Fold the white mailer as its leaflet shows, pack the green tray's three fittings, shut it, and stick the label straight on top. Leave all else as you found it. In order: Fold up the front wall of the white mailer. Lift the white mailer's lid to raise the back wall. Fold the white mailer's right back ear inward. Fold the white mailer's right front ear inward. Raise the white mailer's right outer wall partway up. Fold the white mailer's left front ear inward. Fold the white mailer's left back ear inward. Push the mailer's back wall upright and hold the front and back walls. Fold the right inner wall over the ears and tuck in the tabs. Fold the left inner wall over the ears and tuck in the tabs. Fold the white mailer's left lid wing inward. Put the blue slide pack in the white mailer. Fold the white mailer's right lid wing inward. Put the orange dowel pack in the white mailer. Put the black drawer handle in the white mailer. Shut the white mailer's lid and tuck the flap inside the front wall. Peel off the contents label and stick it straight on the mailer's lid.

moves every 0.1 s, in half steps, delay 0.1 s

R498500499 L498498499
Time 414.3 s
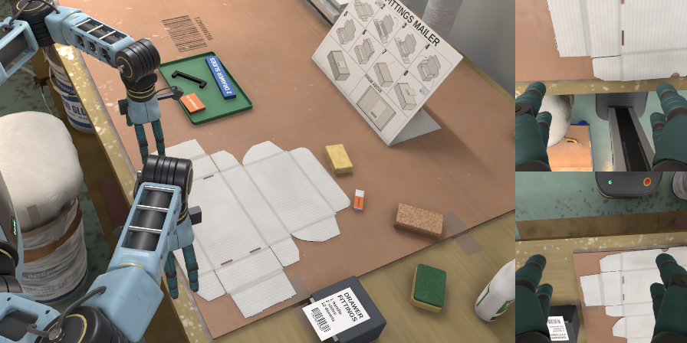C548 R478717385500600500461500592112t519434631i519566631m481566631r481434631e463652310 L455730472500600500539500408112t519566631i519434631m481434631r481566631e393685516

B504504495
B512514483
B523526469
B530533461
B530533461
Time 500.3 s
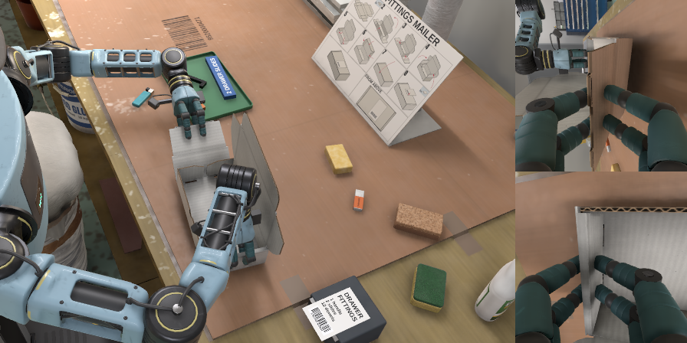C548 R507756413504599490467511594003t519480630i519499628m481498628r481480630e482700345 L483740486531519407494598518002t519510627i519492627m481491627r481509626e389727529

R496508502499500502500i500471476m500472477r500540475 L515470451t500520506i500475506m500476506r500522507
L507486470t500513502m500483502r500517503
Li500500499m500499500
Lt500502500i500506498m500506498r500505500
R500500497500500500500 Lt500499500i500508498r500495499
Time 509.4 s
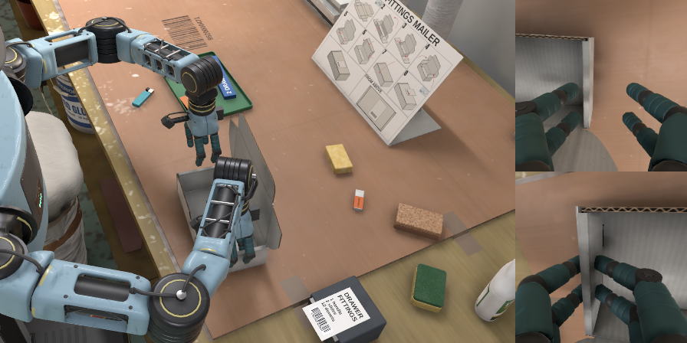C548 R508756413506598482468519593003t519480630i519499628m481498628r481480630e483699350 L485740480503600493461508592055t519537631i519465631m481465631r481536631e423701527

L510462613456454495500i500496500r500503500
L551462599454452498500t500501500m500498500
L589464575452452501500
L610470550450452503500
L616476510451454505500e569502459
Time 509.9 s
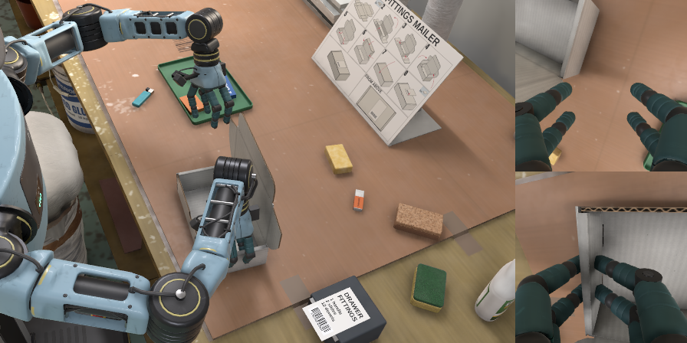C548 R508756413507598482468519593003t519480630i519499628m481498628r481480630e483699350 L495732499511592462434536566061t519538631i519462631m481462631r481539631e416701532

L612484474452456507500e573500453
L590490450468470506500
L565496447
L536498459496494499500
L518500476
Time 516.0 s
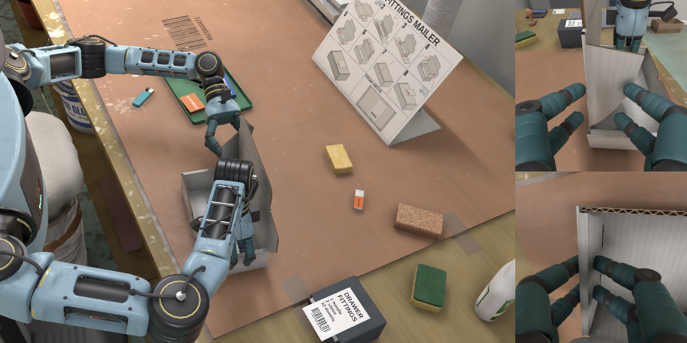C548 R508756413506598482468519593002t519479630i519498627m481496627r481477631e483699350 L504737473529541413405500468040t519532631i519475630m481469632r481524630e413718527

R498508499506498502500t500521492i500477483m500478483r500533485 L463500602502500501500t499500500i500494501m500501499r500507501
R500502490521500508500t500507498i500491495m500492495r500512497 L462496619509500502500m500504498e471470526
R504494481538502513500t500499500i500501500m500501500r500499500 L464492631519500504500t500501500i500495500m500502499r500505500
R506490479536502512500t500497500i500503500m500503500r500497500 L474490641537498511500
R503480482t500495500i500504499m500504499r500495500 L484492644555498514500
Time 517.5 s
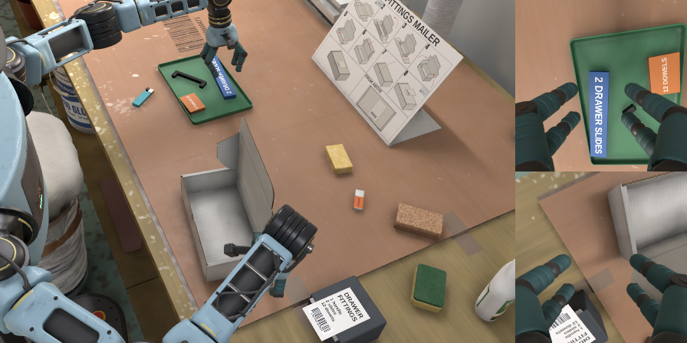C548 R523733390489595529502471596061t519461631i519538631m481538631r481461631e473695322 L498743559512599495406510466048t519532631i519468631m481468631r481532631e422695529

R600484560537546533500 L495546534520498503500
R575490584531540531500
R543494590522528521500 L496506502504500501500
R518496579
R503498552
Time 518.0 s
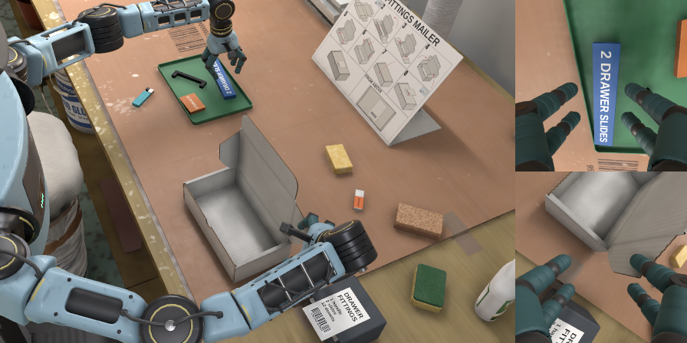C548 R541730403481582554537455581061t519461631i519538631m481538631r481461631e481695340 L498751566509599508407512466048t519532631i519468631m481468631r481532631e423697528

hold
hold
R497500500
hold
hold
hold
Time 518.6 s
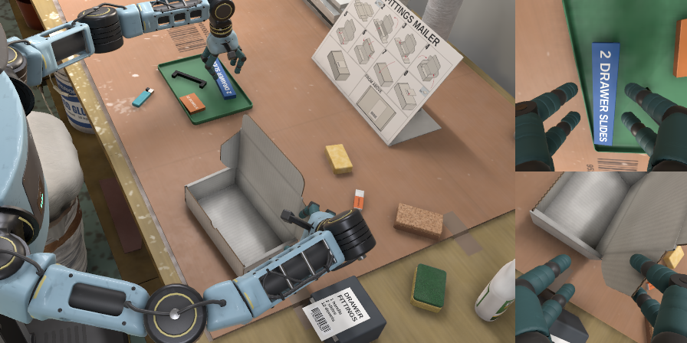C548 R541730409482582555538455581061t519461631i519538631m481538631r481461631e483695345 L498751566509599508407512466048t519532631i519468631m481468631r481532631e423697528

hold
R496500499 L495496496
hold
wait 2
R520500467t500505500i500495500m500495500r500505500 L499504492505500504500e506494495
R537500438t500511500i500489500m500489500r500511500 L501510486510500507500
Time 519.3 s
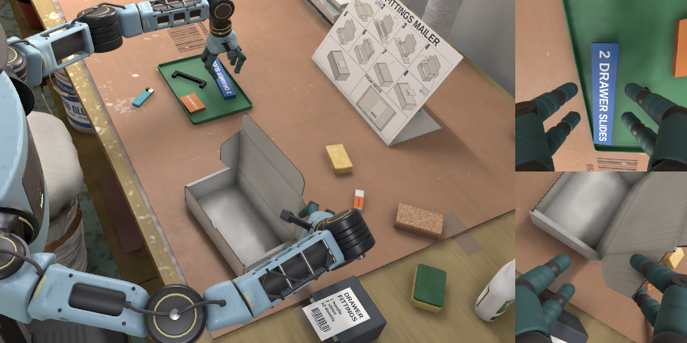C548 R541730409482582555538455581061t519461631i519538631m481538631r481461631e483695345 L497750566509599508407511466048t519532631i519468631m481468631r481532631e423697528

R518500423500496497500t500512500i500488500m500488500r500512500 L503514480514498511500
R481502433494490491500t500512500i500488500m500488500r500512500e486502442 L502516477513498512500
R446506459484472478500t500503499i500495499m500495499r500505499e479506422 L501518478515498514500
R431514488474454465500t500512497i500482495m500482495r500519495 L500520483515498514500
R434520525467438457500t500502500i500496499m500496499r500505499 L500524490516498512500
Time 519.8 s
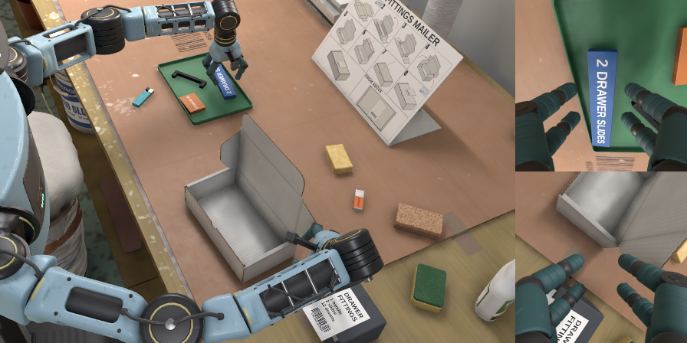C548 R540731396484586549527456586033t519475630i519524630m481525630r481475631e480695336 L498754563501598517406507466048t519532631i519468631m481468631r481532631e426698526

R443526552464432458500t500512497i500482494m500482494r500518494 L499526494514500511500
R452528567462428461500t500497502i500504502m500504502r500497502 L500522497511500508500
R457532570460426467500t500506499i500491498m500491498r500509498 L498518499510500507500
R463540565459426471500t500495503i500509504m500509504r500491504 L497520498
R468548556460430477500t500497501 L495524496
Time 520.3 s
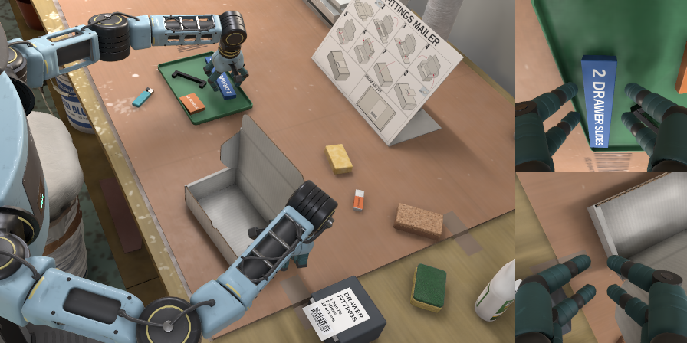C548 R530737407494598517470481594014t519483630i519513628m481513628r481487628e482694342 L499759562494596526406503466048t519532631i519468631m481468631r481532631e429700523

R478550536471452486500e511502556 L492518497502502501500
R487546518t499500500i500501501m500501501r500499501e504508531 L488510496500504500500
R495550504495492496500t500505499i500493498m500493498r500508498e502514514 L484500495500506500500
R498556499t500504500i500495500m500495500r500505500e500522507 L479500494500510500500
R498554499t500504500i500496500m500496500r500505500e498524503 L479500494500512500500
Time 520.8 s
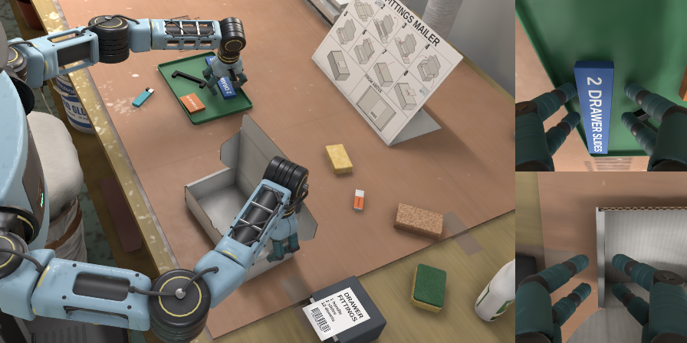C548 R527748412500600500445500584019t518482630i519517630m481517630r481484631e483696349 L497762562494596527405503469049t519532631i519467631m481468631r481532631e426701525

R497544500t500503501i500497501m500497501r500503501e498520503 L481500496500512500500i500502500
R497526498t500504500i500496500m500496500r500504500e501512506 L485500496500510500500
Rt500504500i500496500m500496500r500505500
Rt500505500i500495500m500495500r500505500 Li500503500
R494500498500502500500t500505500i500501500m500496500r500499500
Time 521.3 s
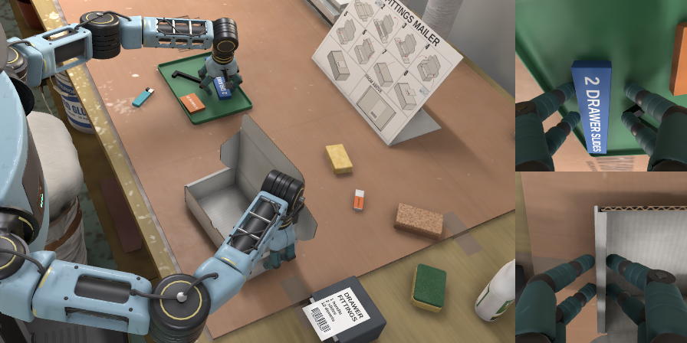C548 R527755412500600500445500584010t519487631i519512631m481513631r481488631e483698349 L494762561495596527403503475048t519531631i519467631m481468631r481532631e422701528

R473500502500508500500t500502500i500501500m500501500r500499500 Lt500502501
R451500505500518500500t500509496i500484493m500484493r500517492 Li500503500
R433498509500524500500t500519489i500469482m500470482r500532481
R426498509500526500500t500525484i500461472m500462472r500540471
R424498511502526501500
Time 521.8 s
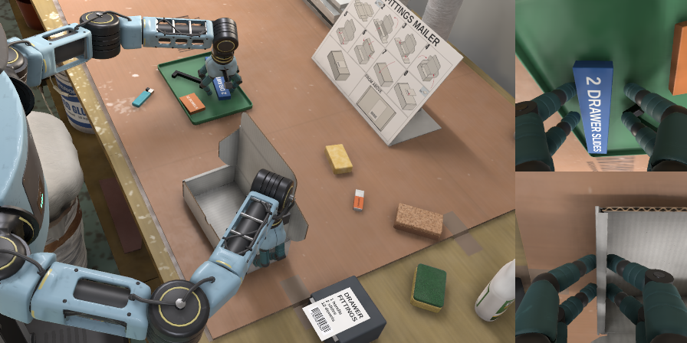C548 R521755413500600500452500588004t519490630i519510631m481510631r481490631e482699346 L494762561495596527403502475047t519531631i519468631m481468631r481532631e422701528

R426498509500526503500r500538472
R437498507500522503500t500523486r500537472 L497500500t500503500
R451498505499518502500t500518490i500470481m500471481r500530481
R469498504t500506497i500489495m500489495r500511495
R484500501t500499500i500501500m500501500r500499500
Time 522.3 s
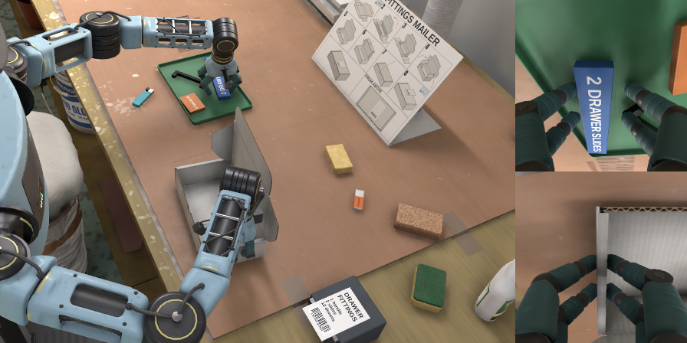C548 R507755415500600500468500595003t519491630i519510631m481510631r481491631e481701342 L494762561495596527403502475048t519532631i519468631m481468631r481532631e422701528

Rt500497500i500503500m500503500r500497500
Rt500496500i500505500m500505500r500495500 Lt500501500
Rt500490501i500509500m500510500r500490500
hold
Rt500494501i500505500m500505500r500494500
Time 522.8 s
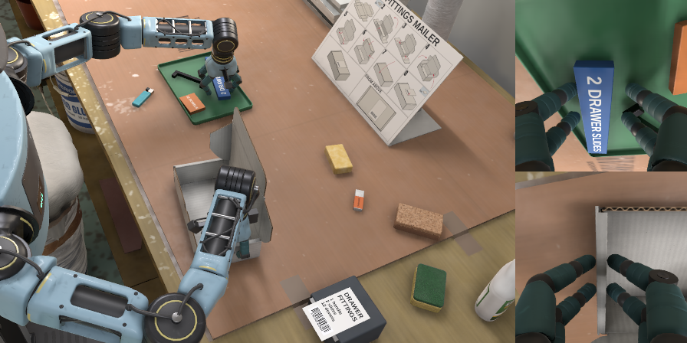C548 R505755415500600500470500595018t519483631i519517631m481517631r481483631e481701342 L494762561495596527403502475048t519533631i519468631m481468631r481532631e422701528

hold
Lt500500501
Lt500500501
R497496500e502492501 Lt500499500i500501500
R497488500
R498454499
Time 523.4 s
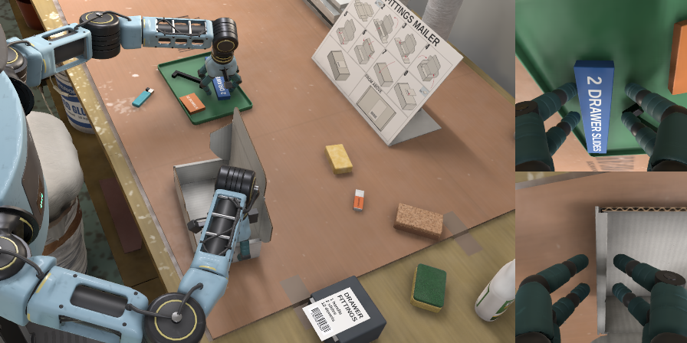C548 R505754416500600500470500595025t519479631i519521631m481521631r481479631e481700342 L494762561495596527403502475048t519532631i519468631m481468631r481532631e422701528

R498424499
R498430499
hold
hold
hold
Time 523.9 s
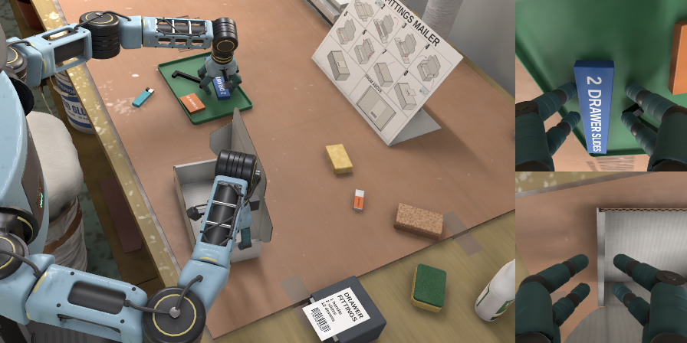C548 R505744415500600500470500595025t519479631i519521631m481521631r481479631e482696342 L494762561495596527403502475048t519532631i519468631m481468631r481532631e422701528

hold
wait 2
R504490468504504501500t500488500i500512500m500512500r500488500 L498500513489500492500t500497499i500504499m500504499r500496499
R511480436508508503500t500482500i500518500m500518500r500482500 L496502529476502485500t500494499i500509498m500509498r500491498
R517472410516518505500 L491504546464504478500t500490498i500515497m500515497r500485497
R523470407523528510500 L488508549460504477500t500493499i500512498m500512498r500489498
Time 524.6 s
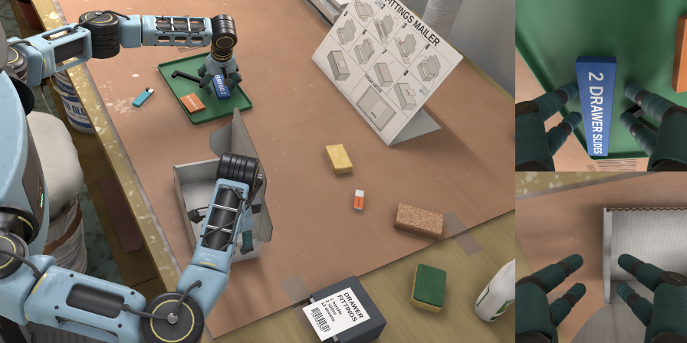C548 R506743412499600502472498596043t519470632i519529631m481529631r481471631e481696338 L494762563499598522403504475043t519530630i519471631m481471630r481529630e422701528

R535468411528534513500 L489506537469502481500t500493498i500513497m500511497r500489497
R548468423531536516500 L494504521t500494499i500513497m500511497r500488497
R567468448530538517500e479496464 L498506509
R580470473528538519500e498494496 Li500512496
R590470497527536520500
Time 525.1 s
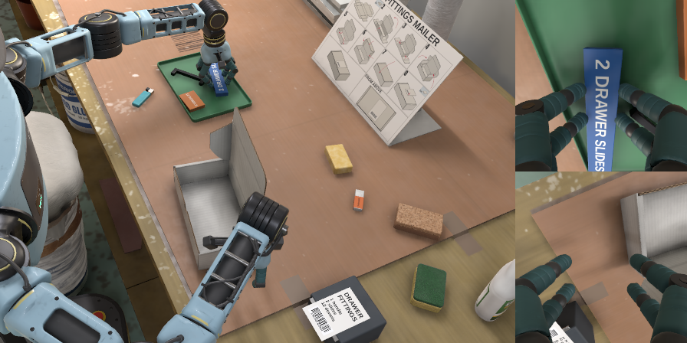C548 R515736394492597525499475597061t519462631i519538631m481538631r481461631e473695322 L494762569510599503404510476031t519525630i519477630m481478629r481523629e424701527

R592474514529536522500 L498498503
R587478533528534523500 L495454496
R579482547528534523500 L491404486
R559484565526530522500 L477378455m500509498
R538488576523526520500 L459384419498500503500t500490498i500513497m500510498r500487497e423466545
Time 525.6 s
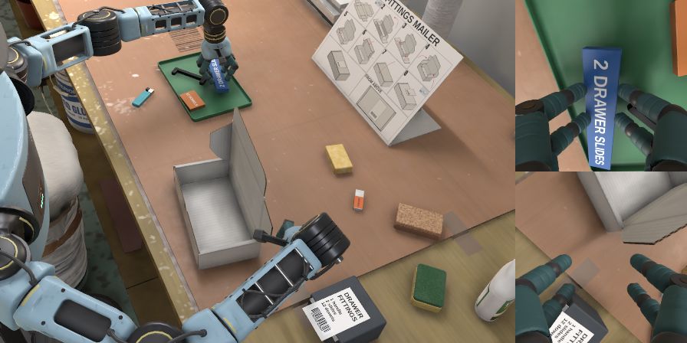C548 R534731400484587546528459587061t519461631i519538631m481538631r481461631e479696334 L493754568510599503404510475020t519520629i519485628m481485627r481516628e418698531

R519494574515518514500 L444418385498498506500t500491498i500509498m500509498r500490498e414480541
R507498558 L444452388t500501502i500493504m500494504r500507504
R500500533 L461480423t500505503i500489505m500490505
hold
Li500495502r500505502
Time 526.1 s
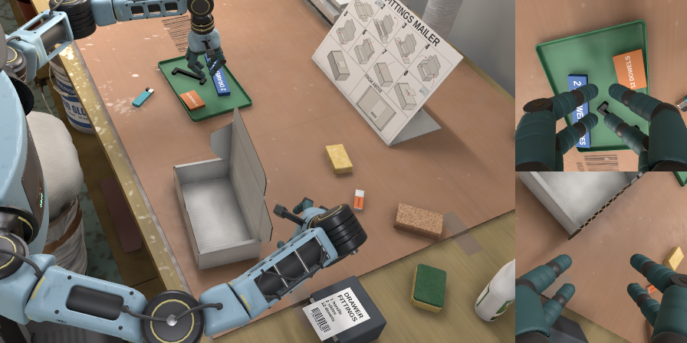C548 R538729412482582555540455580061t519461631i519538631m481538631r481461631e482696343 L485741550508600503404509475017t519518630i519485630m481485630r481516630e404695537

hold
L498498496499500502500
hold
hold
L506510519t500503500i500497500m500497500r500503500
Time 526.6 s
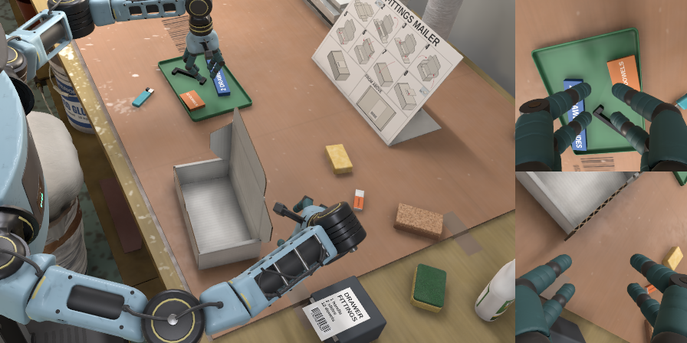C548 R538729412483582555540455580061t519461631i519538631m481538631r481461631e482696343 L484740549507600502404507474021t519519631i519482631m481482631r481519631e405695537

L513522540t500511500i500488500m500488500r500511500
L518530556501500498500r500511500
L520532560t500508500
L519532562502498497500
L519534562
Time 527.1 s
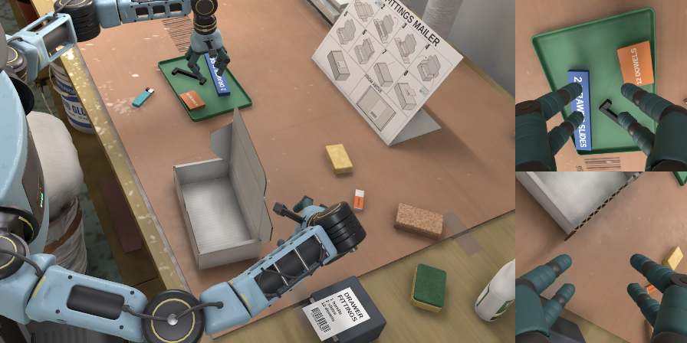C548 R538729412483582555540455580061t519461631i519538631m481538631r481461631e482696343 L488746559507600502404507474042t519529631i519471631m481471631r481529631e411696535

L519536562
L521538558
L519546552501500498500
L514550541502500497500
L506548525
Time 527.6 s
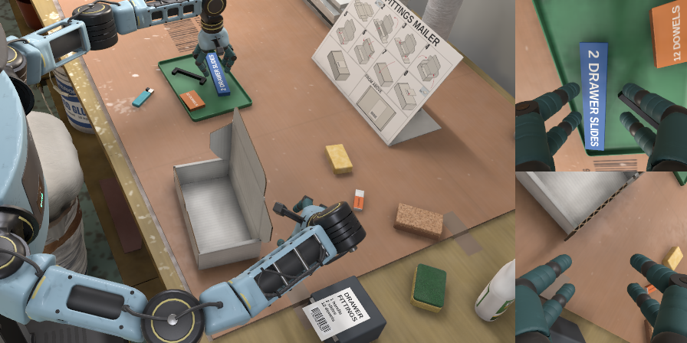C548 R538729412483582555540455580061t519461631i519538631m481538631r481461631e482696343 L492753570508600501404508473044t519530631i519470631m481470631r481530631e421697529

L502542511
L498532503
L497524498t500494500i500506500m500506500r500494500e532502471
Lt500498500i500502500m500502500r500498500
L496504495t500495499i500508498m500509498r500492498
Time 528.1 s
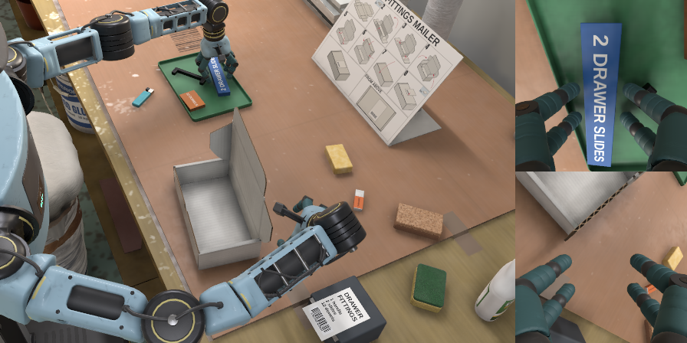C548 R538729412483582555540455580061t519461631i519538631m481538631r481461631e482696342 L493762574509600502404509474042t519529631i519471631m481470631r481529631e431698521

Lt500495500i500505500m500505500r500495500
L495500496t500496500m500505500
Lt500500501i500501500m500502500r500499500
Lt500496499i500509498m500510498r500492498
Lt500491497i500516495m500516495r500485495
Lt500489497i500518495m500519494r500483495
Lt500490497m500518494
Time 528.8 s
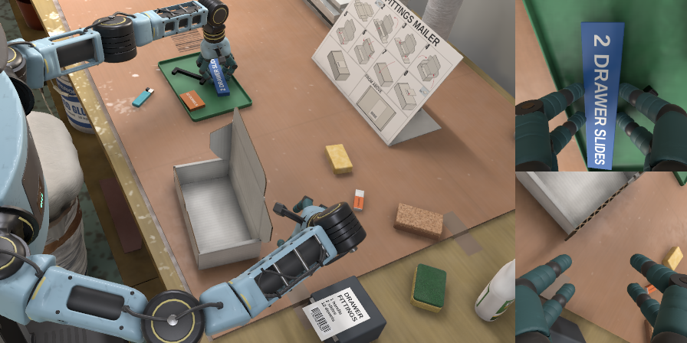C548 R538730412483582555540455580061t519461631i519538631m481538631r481461631e482696343 L493763574509600503404509474031t519524630i519476631m481476631r481523630e433698520

Li500516495m500517494r500484495
hold
L495498494
L498498486499498502500
L502498477499498504500e493504502
L506498462498500506500e488508509
L507498450498500509500
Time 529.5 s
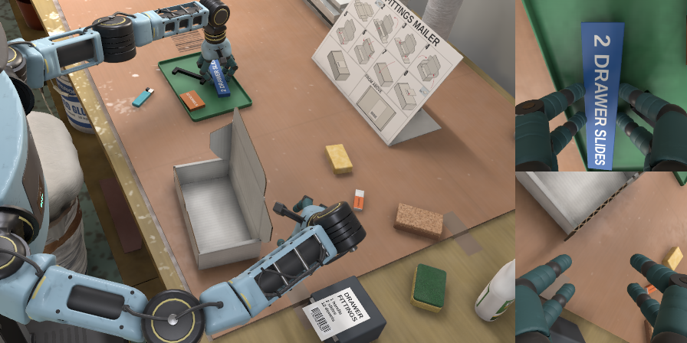C548 R538729412483582555540455580061t519461631i519538631m481538631r481461631e482696343 L494763572507600502404507473031t519524630i519477631m481477631r481523630e431698521

L505500441497500510500
L500500440497500510500
L495502446497500508500
L491504458498500506500
hold
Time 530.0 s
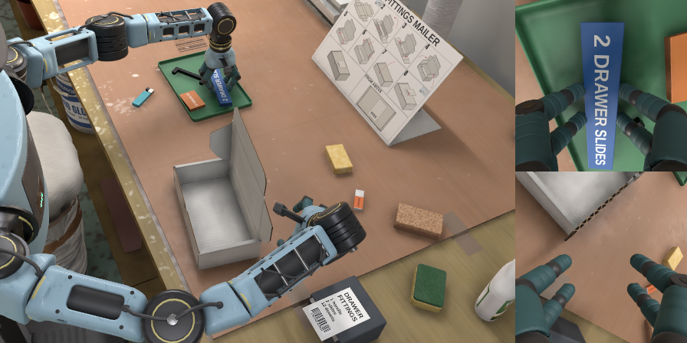C548 R538729412483582555540455580061t519461631i519538631m481538631r481461631e482696343 L495763561501600501404501472030t519524630i519477630m481477630r481523630e426701525

L494502485
L493496492
L493482492
L493440492
L492394487
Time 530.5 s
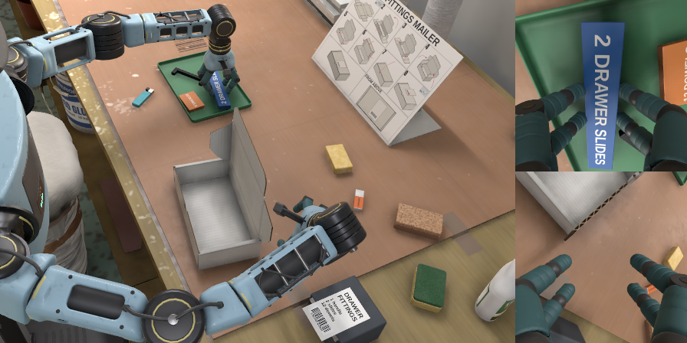C548 R538730412483582555540455580061t519461631i519538631m481538631r481461631e482696343 L494760559500600500404500473031t519524630i519477630m481477630r481523631e424700527

L476376462e462456534
L460388430
L439424399
L428454380
L423480369
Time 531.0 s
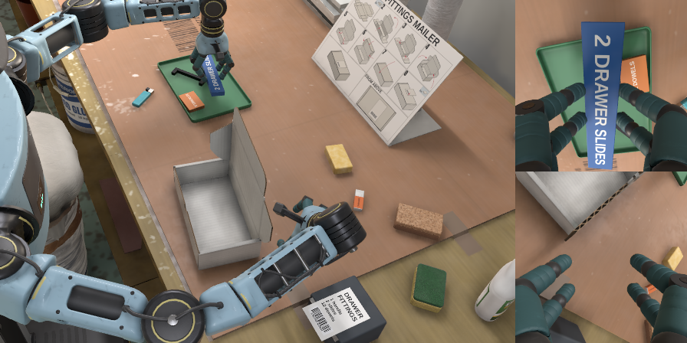C548 R538729412483582555540455580061t519461631i519538631m481538631r481461631e482696343 L486741545501600501404501473031t519524630i519477630m481477630r481524631e409695536

L426490366496498502500
L429498361496498502500
L434500358
L444500355e490498503
L454500352499498502500
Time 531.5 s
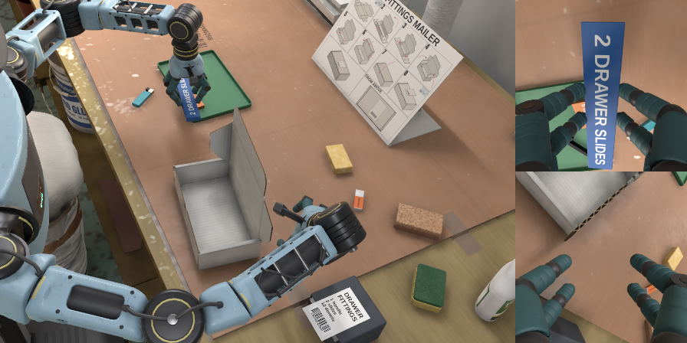C548 R538729412483582555540455580061t519461631i519538631m481538631r481461631e482696343 L473740519501600501404501472031t519524630i519477630m481477630r481523631e400695539

L470498350
L484498348
L500498347
L511498346497500500500
L524500348
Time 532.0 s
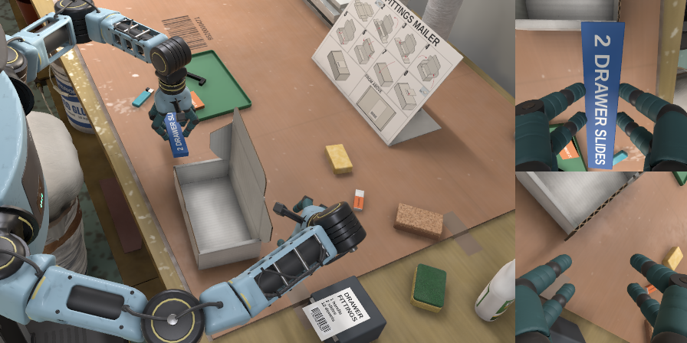C548 R538729412483582555540455580061t519461631i519538631m481538631r481461631e482696343 L470740485500600501404500471031t519524630i519477630m481477630r481523631e413698534

L535500351e614514426
L551504356e615508411
L565506364e609506399
L582512374e600502390
L591514386e587496388
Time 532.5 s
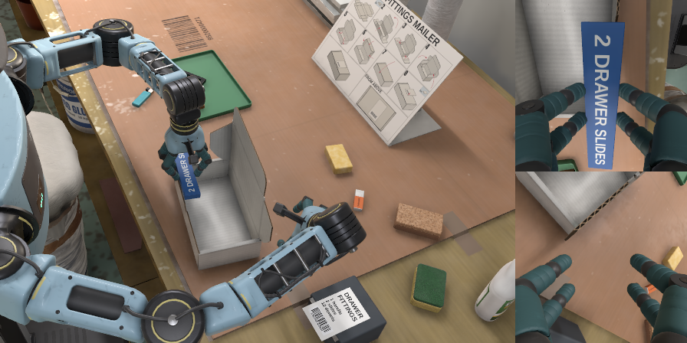C548 R538730412483582555540455580061t519461631i519538631m481538631r481461631e482696343 L481742456499600501404499471031t519524630i519477630m481477630r481523631e436700515

L586514407e567498398
L569510429e547496418
L541504459
hold
L505500496
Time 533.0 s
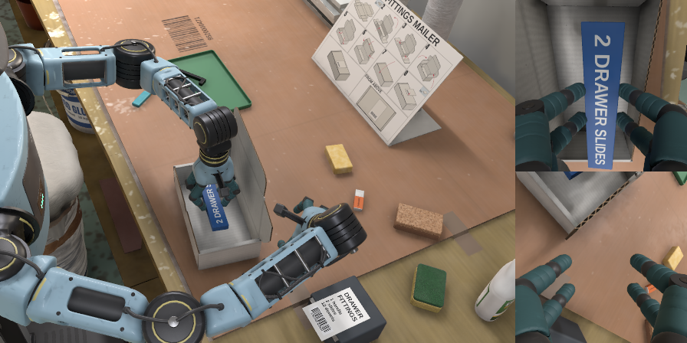C548 R538730411483582555540455580061t519461631i519538631m481538631r481461631e482696343 L494744442499600501404500471031t519524630i519477630m481477630r481523631e446699500

hold
hold
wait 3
L498498503
hold
hold
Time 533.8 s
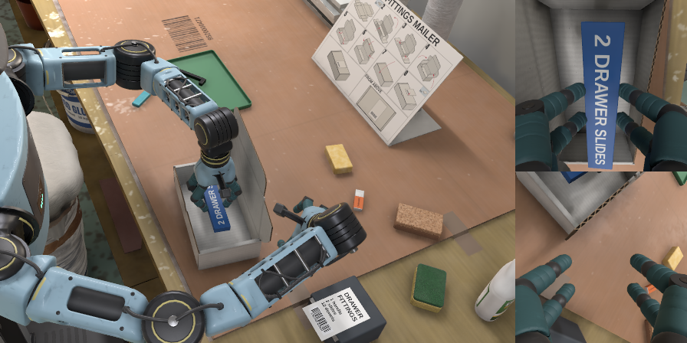C548 R538730412483582555540455580061t519461631i519538631m481538631r481461631e482696343 L495744442500600500404500471031t519524630i519477630m481477630r481523631e446699500

hold
L502524504
L507552508
L508574509
L505578506
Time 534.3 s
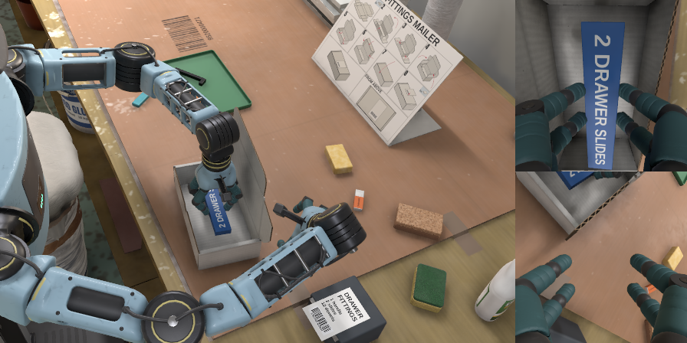C548 R538730412483582555540455580061t519461631i519538631m481538631r481461631e482696343 L496751443500600500404500471031t519524630i519477630m481477630r481523631e445703500

L500568503
L499554502
L497536500
L496524502t500493498i500512496m500512497r500487496
Lt500498499i500504499m500504499r500496499
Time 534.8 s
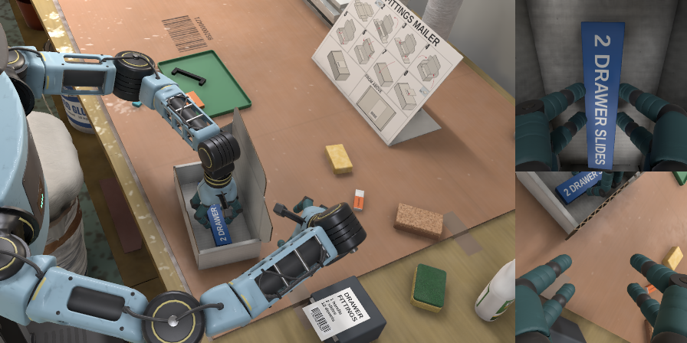C548 R538730412483582555540455580061t519461631i519538631m481538631r481461631e482696343 L496762443500600500404500471031t519524630i519477630m481477630r481523631e444707499

Lt500501500i500499500m500499500r500501500
Lt500503500i500497500m500497500r500503500
L499502502t500504500i500495500m500495500r500505500
Lt500506500i500492500m500492500r500507500
Lm500494500
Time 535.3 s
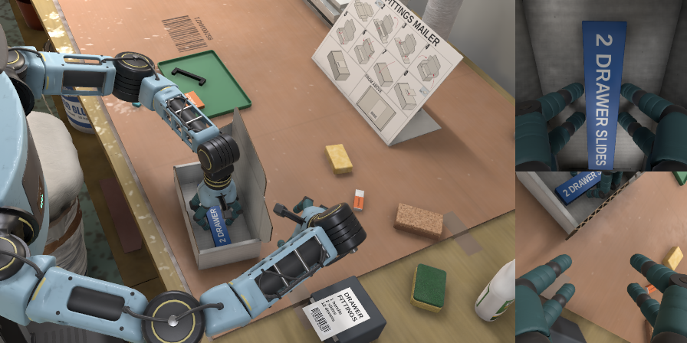C548 R538730412483582555540455580061t519461631i519538631m481538631r481461631e482696343 L497764443500600500404500471041t519529630i519472630m481472630r481529631e444708499

Li500496501r500503501
hold
L497498500
hold
L497506500t500500501
L497512500
L497514500m500500501
hold
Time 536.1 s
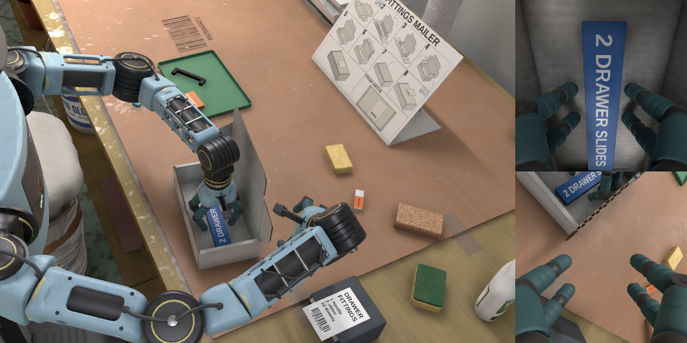C548 R538729412483582555540455580061t519461631i519538631m481538631r481461631e482696343 L496764443500600500404500471048t519532631i519468631m481468630r481532631e444708499

Lr500501500
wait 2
Lm500499500
R494498505
R481500516
R467500517
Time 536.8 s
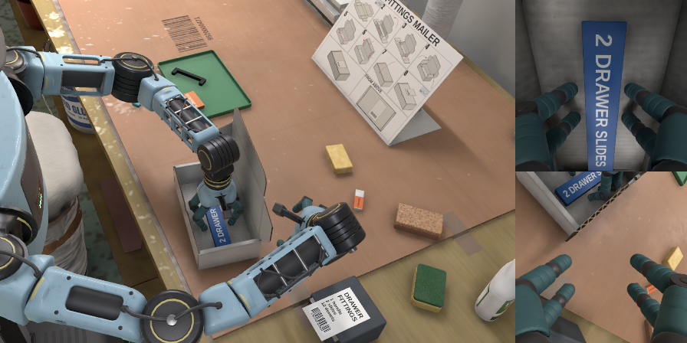C548 R538729412483582555540455580061t519461631i519538631m481538631r481461631e482696343 L496764443500600500404500471048t518532631i519468631m481468631r481532631e444708499

R454500511
R448500503500504503500
R446500502505508506500 Lt500501500
R448504506511516516500
R455506513517526528500
